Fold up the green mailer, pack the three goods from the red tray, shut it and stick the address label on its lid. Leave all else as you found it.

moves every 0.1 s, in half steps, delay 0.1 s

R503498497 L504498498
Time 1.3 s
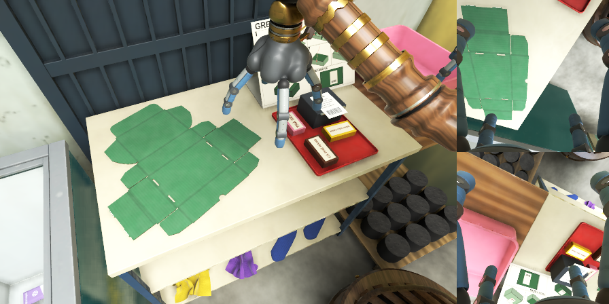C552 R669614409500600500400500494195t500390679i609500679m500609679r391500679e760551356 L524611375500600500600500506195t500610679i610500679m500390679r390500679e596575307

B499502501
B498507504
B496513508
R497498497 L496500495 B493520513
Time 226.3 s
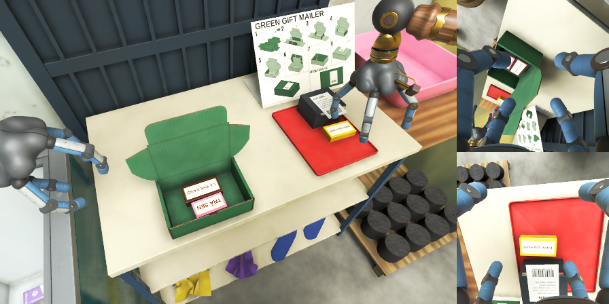C552 R599639393515597482413521544166t500407679i593500679m500593679r407500679e670565339 L419620330545588513412546488090t500555679i555500679m500445679r445500679e415569220

hold
hold
R498498496
R496498495
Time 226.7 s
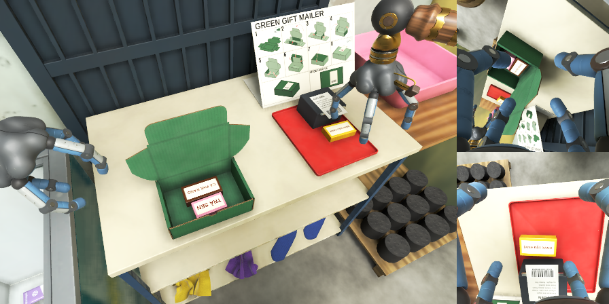C552 R599639393515597483412521543166t500407679i593500679m500593679r407500679e670565339 L419620330545588513412546488090t500555679i555500679m500445679r445500679e415569220

hold
hold
hold
R503530497
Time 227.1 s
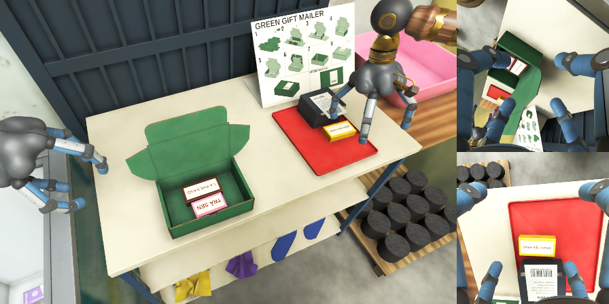C552 R599639393515597483412521543166t500407679i593500679m500593679r407500679e670565339 L419620330545588513412546488090t500555679i555500679m500445679r445500679e415569220

R505564497e489530496
R504574500e484532499
R499568503e480530500
R494556507
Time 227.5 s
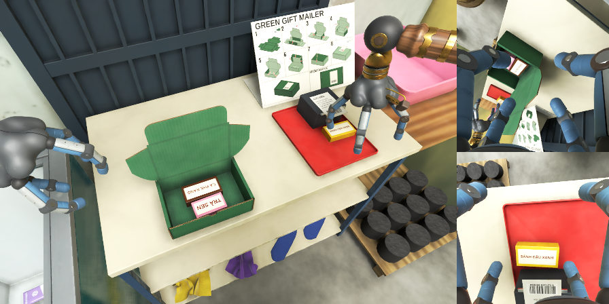C552 R599651393515597483412521543166t500407679i593500679m500593679r407500679e669570338 L419620330545588513412546488090t500555679i555500679m500445679r445500679e415569220

R492542510
R492532512
R492526512
R494526507
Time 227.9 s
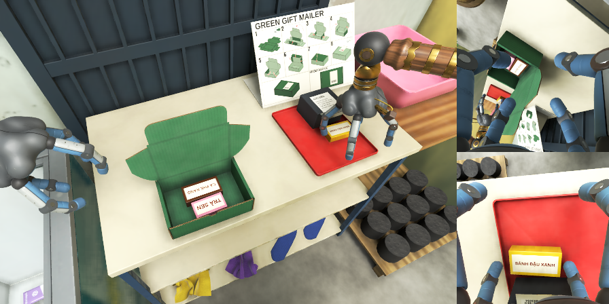C552 R598662396515597482412522543166t500407679i593500679m500593679r407500679e664575339 L419620330545588513412546488090t500555679i555500679m500445679r445500679e415569220

R497526503
R498514501
R500504500
hold
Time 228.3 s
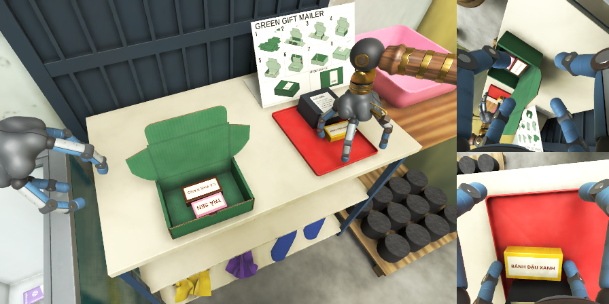C552 R597666398515597483412521543165t500407679i593500679m501591679r407500679e662577339 L419620330545588513412546488090t500555679i555500679m500445679r445500679e415569220

Rm499503500
Rt500504500i497500500m499498500r504500500
R501500497499500498500t500510500i492500500m499492500r509500500
Rt500512500i488500500m499488500r513500500
Rt500509500i488500500r506500500
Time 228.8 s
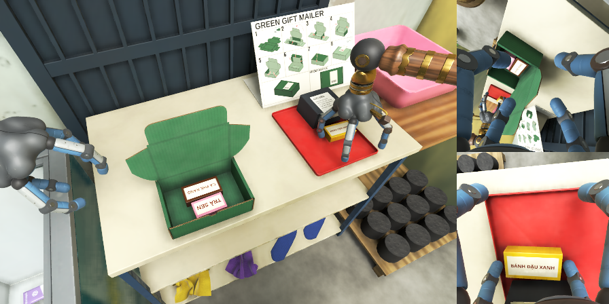C552 R597667398514598484412520543159t500411679i590500679m501590679r411500678e662578339 L419620330545588513412547488090t500555679i555500679m500445679r445500679e415569220

Rt500505500i495500500m500495500r506500500
Rt500495500r503500500
Rt500497500i494500500m499491500r510500500
Rt500505501i483500500m499481500r520501500
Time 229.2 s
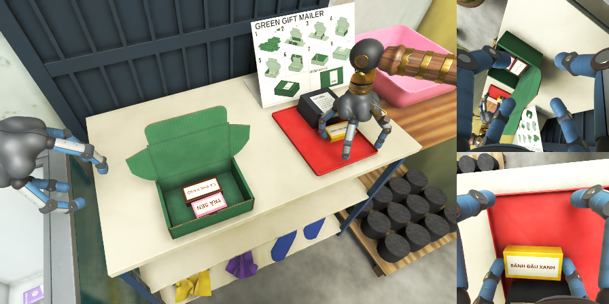C552 R597667398515597483412521543143t500419679i580500679m501582679r418499678e662577339 L419620330545588513412546488090t500555679i555500679m500445679r445500679e415569220

Rt500516500i472500498m499470498r530501498
Rt500515500i476500498m497472498r528503498
Rt500498499i512500500m495503500r496505500
Rm490508500r491510500
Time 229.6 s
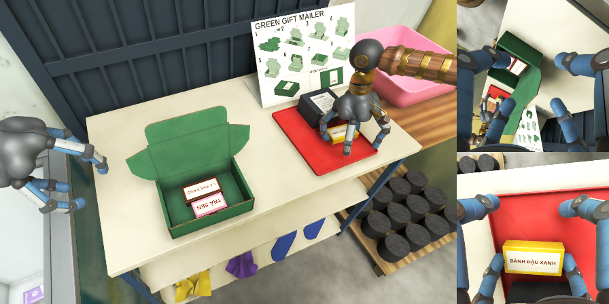C552 R597667398515597483412521543127t500427680i561500678m508574679r427492679e662577339 L419620330545588513412546488090t500555679i555500679m500445679r445500679e415569220

Rm488509500r490512500
Rm492504500r495508500
Rm493501500r499506500
Rr501505500
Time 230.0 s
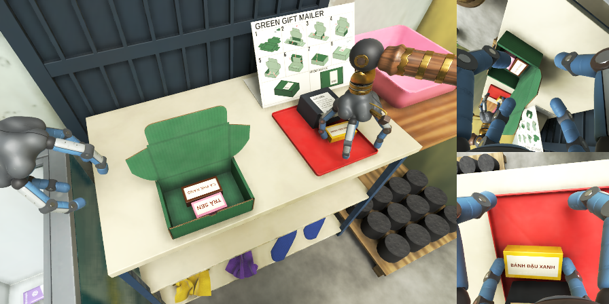C552 R597667398515597483412521543141t500422679i577500679m501582679r417500679e662577339 L419620330545588513412546488090t500555679i555500679m500445679r445500679e415569220

Rm495498500r503504500
Rm496497500r505503500
R503484492m497496500r506502500
R509456482m497495500r508502500e516476501
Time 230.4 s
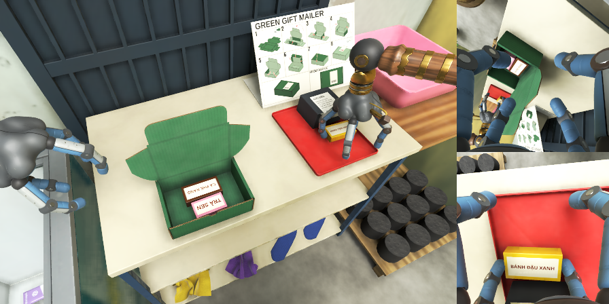C552 R597667398515597483412521543142t500421679i578500679m499583679r415502679e662577339 L419620330545588513412547488090t500555679i555500679m500445679r445500679e415569220

R513434476m498493500r508501500
R511426477m498492500r509501500
R508426483m498491500r509502500
R503426492m498491500r509502500
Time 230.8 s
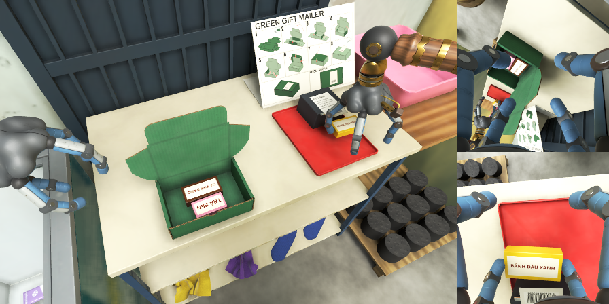C552 R599655394515598484412521543142t500421679i578500679m499583679r418500678e668572338 L419620330545588513412547488090t500555679i555500679m500445679r445500679e415569220

R500444496m498491500e498470510
R501472497m497491500r509503500
R499492498m496491500r509504501
Rm496491500
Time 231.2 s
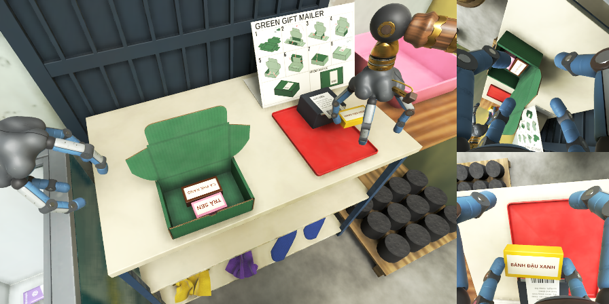C552 R600644393515597483412521543140t500421679i578500679m501581678r420499678e670566339 L419620330545588513412547488090t500555679i555500679m500445679r445500679e415568220

Rm496490500r509505501
Rm495490500
R481496482500498500500m495489500r509506500
R446496455m494489500
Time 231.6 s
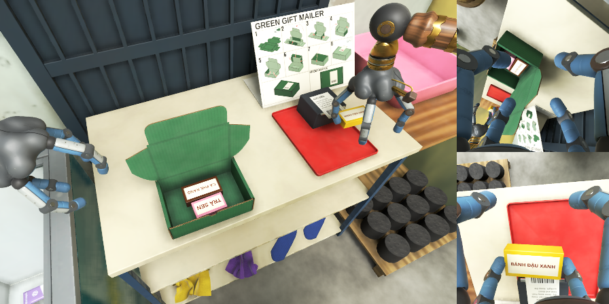C552 R600644393515597483412521543140t500421679i578500679m502580678r421498679e670566339 L419620330545588513412546488090t500555679i555500679m500445679r445500679e415569220

R420496436500498500500
R413496432500496500500e457512518
R413496432m493489500r509507499e453502522
R413496432500498500500m493488500e449480528
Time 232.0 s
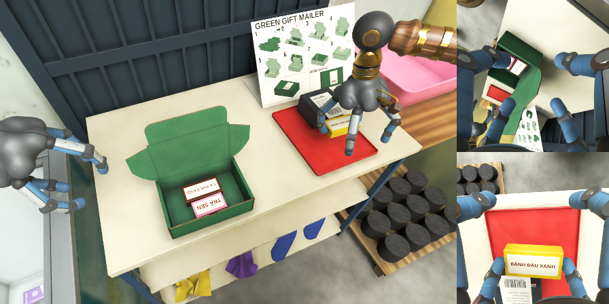C552 R587643383515597483412521542139t500421679i578500679m502580679r421498679e664569341 L419620330545588513412546488090t500555679i555500679m500445679r445500679e415569220

R416496433500496500500e443480529
R416496433m492488500r510508499e442496522
R416498433499498503500r510508500e438512518
R416496433m492488500e432516516
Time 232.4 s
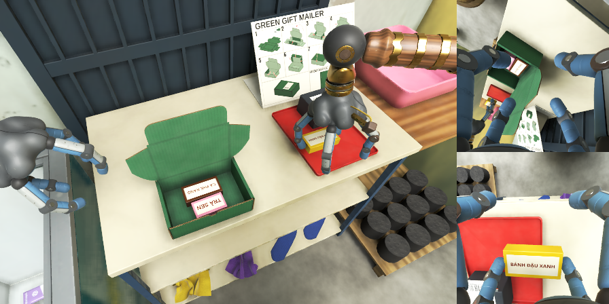C552 R565643367516597484411522539139t500421679i578500679m502579679r420499679e653566346 L419620330545588513412547488090t500555679i555500679m500445679r445500679e415569220

R418496432500498500500r511508500e428512516
R418496432500496500500m491488500r511509500e421510515
R415498436r512509500e419512511
R411498442499498503500e414512509
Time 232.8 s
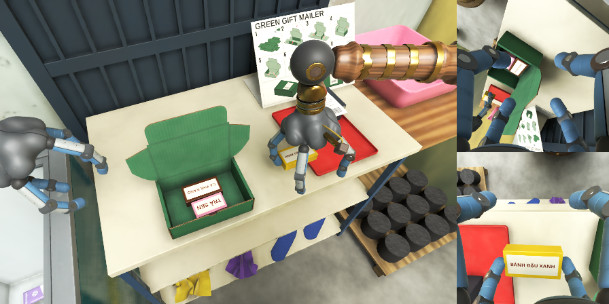C552 R546643352517597484410522538138t500421679i578500679m501579679r420499679e638568350 L419620330545588513412546488090t500555679i555500679m500445679r445500679e415569220

R407500451m491487500r513509500e406510506
R404500459m490487500e400506502
R402502464e395504498
R401502467m490487499r514509499e396504493
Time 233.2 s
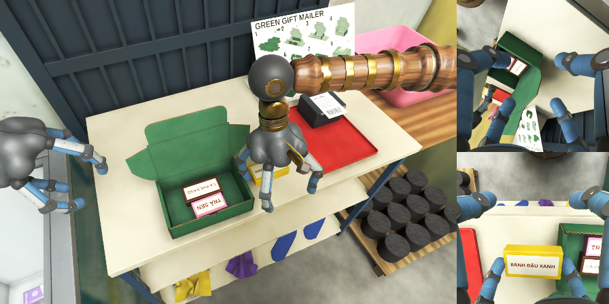C552 R525643341517597484410522537139t500421679i578500679m501580679r420499679e618570351 L419620330545588513412547488090t500555679i555500679m500445679r445500679e415569220

R399502467m490486499e397502488
R400502469e397502482
R402502468r515510499e397498477
R402502468m490485499e397494473
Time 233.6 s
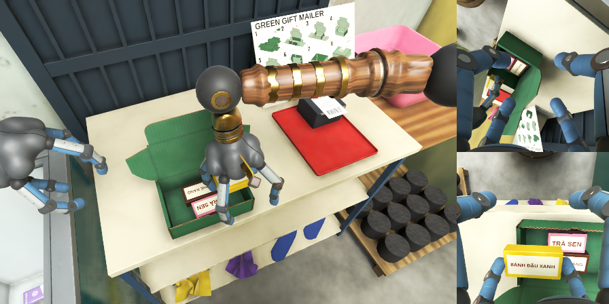C552 R502644334517597483410522537139t500421679i578500679m501580679r420499679e595570348 L418620330545588513412547488090t500555679i555500679m500445679r445500679e415569220

R425500475
R466498489
Rr516510499
Rm489484498
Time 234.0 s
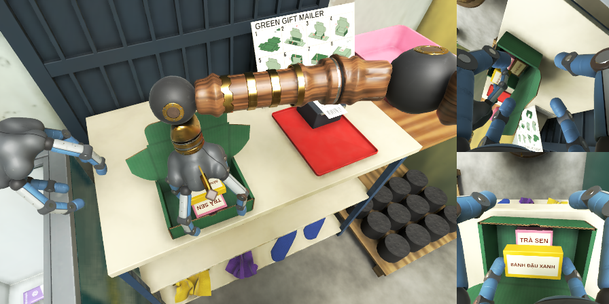C552 R486645329517597483410522537139t500421679i578500679m501580679r420499679e579569344 L418621329545588513412547488090t500555679i555500679m500445679r445500679e415569220

hold
hold
Rr517511499
R504498498
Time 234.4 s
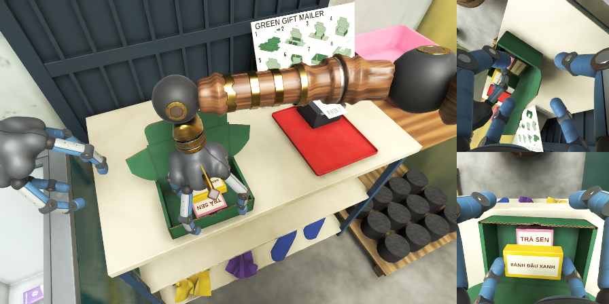C552 R486645329516597484409521537139t500421679i578500679m501580679r420499679e580569344 L419620330545588513412547488090t500555679i555500679m500445679r445500679e415569220

R504498500m489483498
hold
Rm488483499r518511499
Rm488483499r518512499
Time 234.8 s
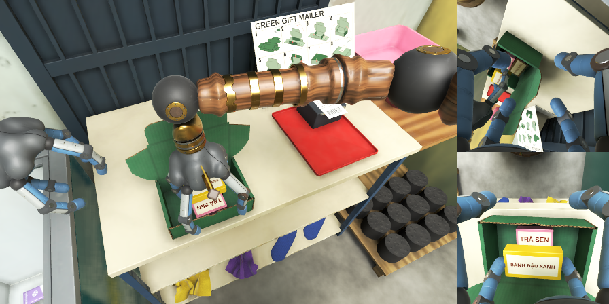C552 R486645329516597484409521537139t500421679i578500679m501580678r420499679e580569344 L418620329545588513412547488090t500555679i555500679m500445679r445500679e415569219

R504502498
R503520501m488482499
R503538501500502500500r519512499
R503542501
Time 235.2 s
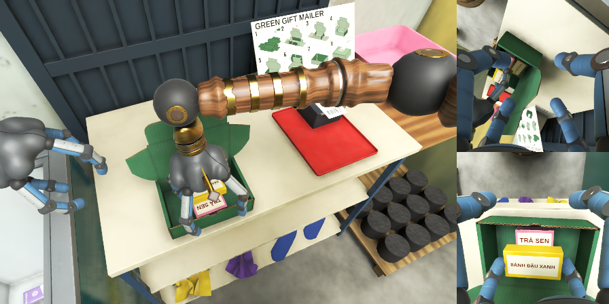C552 R486648329516597483410521537139t500421679i578500679m501580678r420499679e580571344 L418620329545588513412547488090t500555679i555500679m500445679r445500679e415569220

R503536501m487481499
R504528498
R504526498r519513499
R503524501r520513499e493506494
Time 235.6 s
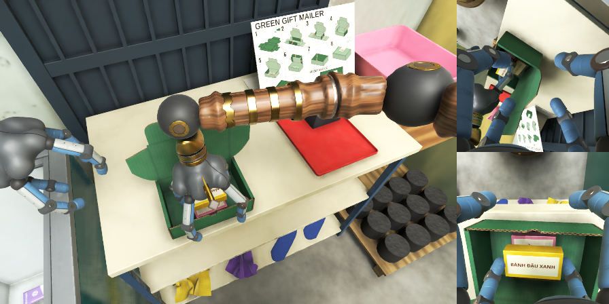C552 R486656329517597483410522537139t500421679i578500679m501580678r420499679e579575342 L418620330545588513412547488090t500555679i555500679m500445679r445500679e415569220

R502520499m487480499
R504510498
hold
Rm486479499
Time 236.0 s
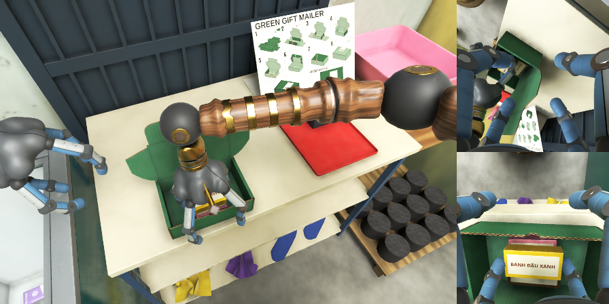C552 R486660329516597483410521537139t500421679i578500679m501580679r421499679e579577341 L418620330545588513412547488090t500555679i555500679m500445679r445500679e415569219

R503500501
Rr520514499
Rm486479499r521514499
R504498498t500495500i506500500m486485500r515514500
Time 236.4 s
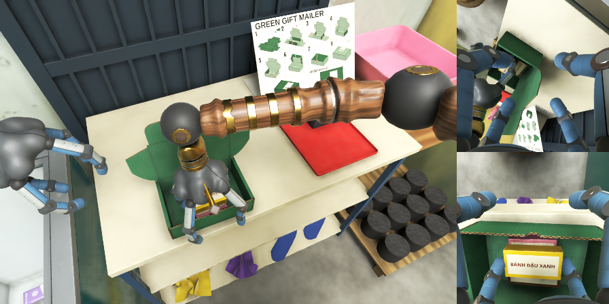C552 R486660330516597484410521537139t500421679i578500679m501579679r420499679e579577341 L418620329545588513412547488090t500555679i555500679m500445679r445500679e415569220

Rt500489500i512500500m485492501r509514501
Rt500490500i511500500m485493501r507514501
Rm486494501r507513500
Rm488494500r507512500
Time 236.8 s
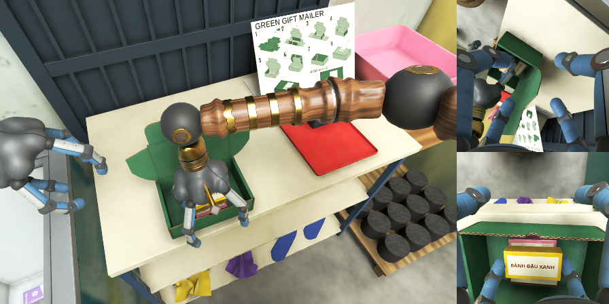C552 R486660329516597484410521537152t500411679i588500679m498583680r416502680e579577341 L419620329545588513412547488090t500555679i555500679m500445679r445500679e415569220

Rm489495500r507510500
Rm490496500r506509500
Rm490497500r506508500
Rm491498500r505507500
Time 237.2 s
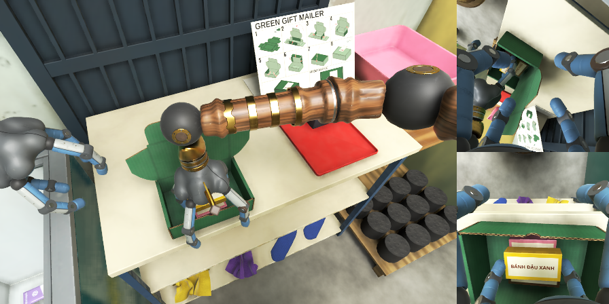C552 R486660329516597484410521537154t500411679i589500679m497584680r415504680e579577342 L418620329545588513412547488090t500555679i555500679m500445679r445500679e415569220

Rm492498499r504506499
Rm493499499
Rm494500499r503505499
R503498501r503504500
R502490499m496500500r503503500
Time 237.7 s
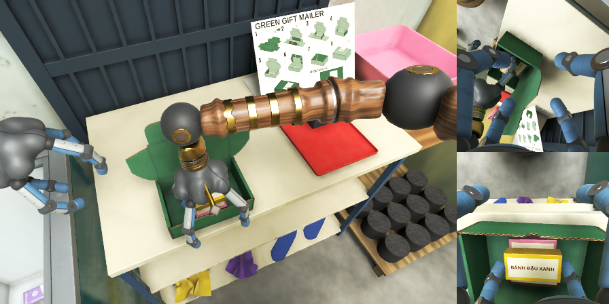C552 R486660329516597484410521537155t500411679i589500679m496586679r414504679e579577342 L418620329545588513412547488090t500555679i555500679m500445679r445500679e415569220

R502476499m497500500r502502500
R502458499m498499500
R504456498r502501501
R504474498m499498500r501500501
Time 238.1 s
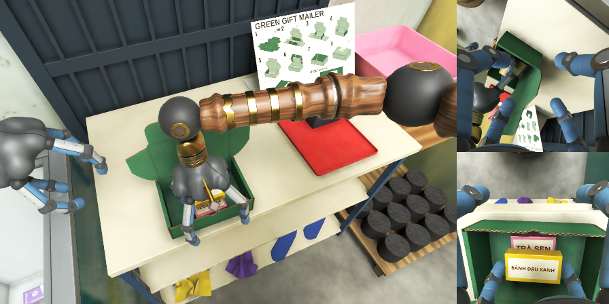C552 R486655330516597483410521537159t500411679i589500679m494589679r413505679e579575342 L418620330545588513412547488090t500555679i555500679m500445679r445500679e415569220

Rm500498500r501499501
Rm501498500r501498500
Rm502499500r501497500
Rm505500500r499497500
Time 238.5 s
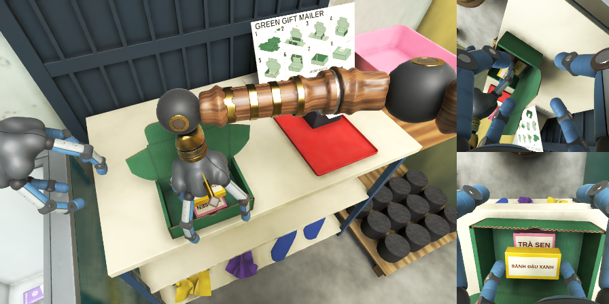C552 R486652330516597483410521538159t500411679i589500679m494589679r412504680e580574343 L418620329545588513412547488090t500555679i555500679m500445679r445500679e415569220

R503492497t500504500i496500500m505496500r502497499 L504498500t500496500i496500500m500504500r504500500
R506476493t500510500i490500500m504491500r507498499 L508498503t500490500i490500500m500510500r509500500
R509462491501500502500t500512500i488500500m502488500r510499499e502480508 L510498508t500488500i487500500m500512500r512500500
R515458493502496504500t500510500i488500500m501488500r512500500 L513496509t500488500i487500500m500512500r512500500
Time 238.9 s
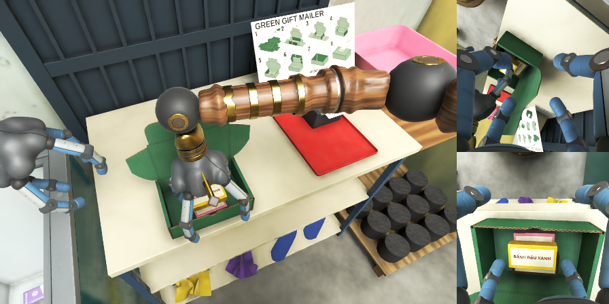C552 R486651329516597484410521538154t500412679i588500679m499586679r414501679e580573343 L419620330545588513412547488086t500553679i553500679m500447679r447500679e415569220

R522460501501492506500t500506500i488500500m500488500r513500500 L512496508i488500500m500511500r512500500
R532466512500490509500t500504500i488500500m500488500r513500500 L510498508t500495500i494500500m500505500r505500500
R535474519501486511500t500504500i488500500m500488500r512500500 L510498508t500496500i496500500m500505500r505500500
R537480523500484513500t500506500i488500500m500488500r512500500 L512498508t500495499i493500498m500506498r506500498
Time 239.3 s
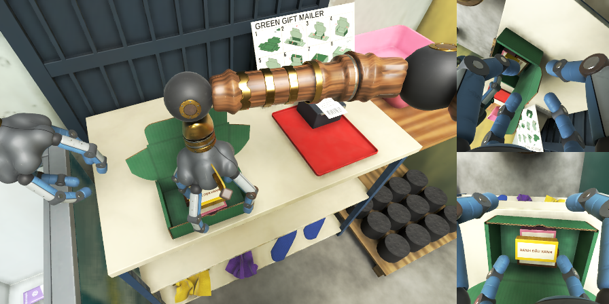C552 R490642329513598485408517534128t500424679i573500679m500572679r428500679e587569347 L420620332545588513412547488059t500539679i539500679m500461679r460500679e416569222

R538482524500484513500t500510500i488500500m500488500r512500500 L512498508501502502500t500499500i499500500m500501500r501500500
R538482524501484513500t500512500i488500500m500488500r512500500e554494512 L512498508t500499500m500501500r501500500
R538482524501484513500t500512500i488500500m500488500r512500500e553492511 L510498508
R538482524501484513500t500512500i488500500m500488500r512500500 L510498508i501500500
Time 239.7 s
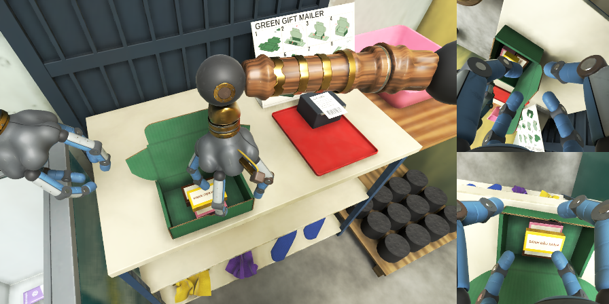C552 R498638335504599487402506521102t500435679i558500679m500556679r444500679e600569350 L423620334545588513412546489052t500536679i535500679m500464679r464500678e417569224

R538482524500484513500t500512500i488500500m500488500r512500500 L512498508
R538482524500484513500t500512500i488500500m500488500r512500500 L512498508502500499500
R539482526501484513500t500512500i489500500m500493500r510500500 L510498508
R538482524501484513500t500512500i495500500m500495500r505500500 L510498508
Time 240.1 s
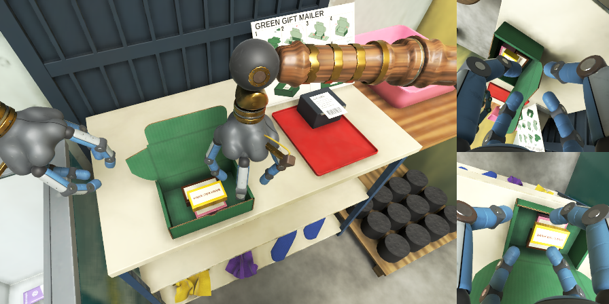C552 R505634340496599488401497510077t500448679i545500679m500544679r456500679e614569351 L424620336545588513412546489051t500535679i536500679m500464679r464500679e417569225

R536482525500484513500r501500500e555500499 L510498508
R534482526500484515500t500509496i485500494m500484494r515500494 L510498508501500502500
R530482530502484514500t500502500i497500500m500497500r502500500 L510498507
R521484536502482514500t500506498i492500497m500492497r508500497 L511496506
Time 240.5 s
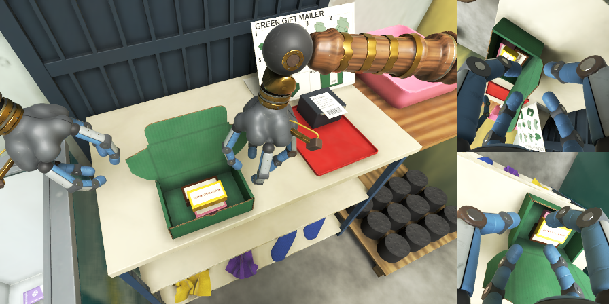C552 R513630347486598488401485496054t500462678i536500678m500536678r464500678e628569351 L426620339545588513412546489051t500535679i536500679m500464679r464500679e418569227

R513484538500482515500t500496502i505500503m500506503r494500503 L510498507
R506484541500484515500t500499501i501500501m500502501r498500501 L510498507
R500484542502484514500t500499501i505500502m500505502r495500502 L510498507
R498486543502482514500e504498500 L510498508502502499500
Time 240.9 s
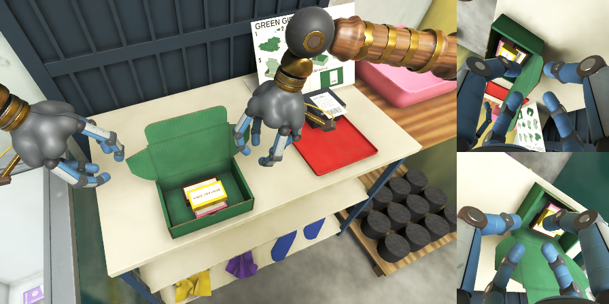C552 R516627356476596486405474482051t500463678i533500678m500533678r467500678e635571349 L428620341545588513412546489051t500535679i536500679m500464679r464500679e419569229

R500486542502484514500 L510498508
R500484542502484514500 L510498507e507492515
R497486541502484514500 L510498507
R499486540502484514500 L510498507
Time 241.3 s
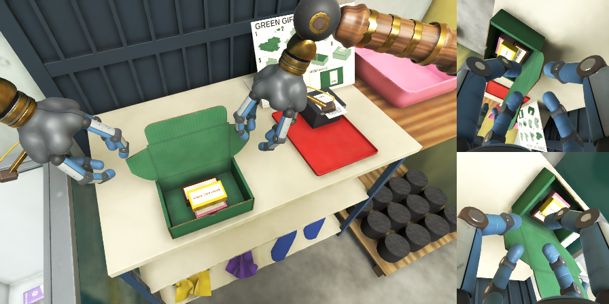C552 R515624364469594484411465471051t500464678i536500679m500535679r465500678e638571349 L430620343545588514412547490051t500535679i536500679m500464679r464500679e420568231

R500486542502484514500 L510498507
R498486543502484514500 L510498507
R497486537501486513500 L510498507
R499492518501492506500
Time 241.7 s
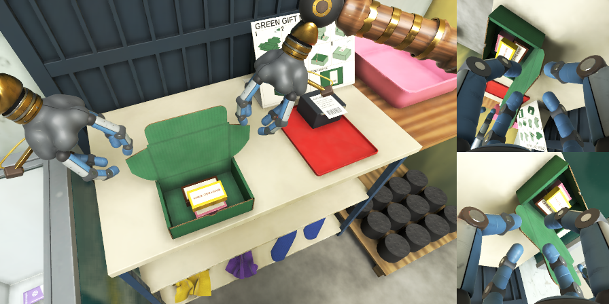C552 R514621375460590480421455458052t500464678i536500679m500535679r465500678e637573348 L432620345545588514412546490051t500535679i536500679m500464679r464500679e421568232

hold
hold
hold
hold
